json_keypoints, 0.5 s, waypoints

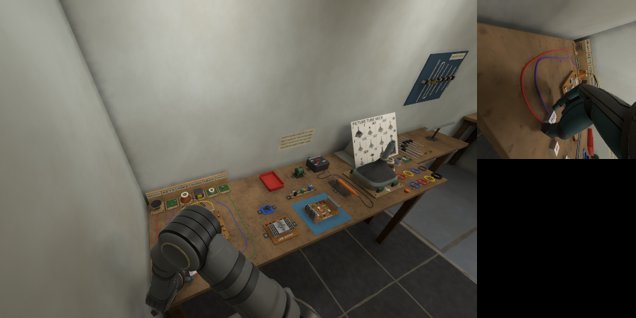R 391 168 774, 3 -48 -88, 100 7 0, 18, tips 13 18 104, 13 61 106, 5 36 63. Base. Camera 20 126 1544, 74 -31 -59, -39 -92 0
{"arm": {"points": [387.3, 226.4, 878.7, 372.0, 167.0, 773.8, 410.0, 169.7, 773.6], "thumb": [13.3, 17.9, 104.4], "index": [13.1, 60.8, 105.5], "middle": [5.3, 36.4, 62.5]}, "base": [0.0, 0.0, 0.000]}

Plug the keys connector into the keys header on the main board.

{"arm": {"points": [382.4, 228.5, 880.0, 367.4, 171.5, 773.7, 405.1, 174.0, 773.8], "thumb": [13.0, 17.2, 104.5], "index": [12.5, 61.2, 105.5], "middle": [5.3, 36.4, 62.7]}, "base": [0.1, 0.0, 0.000]}
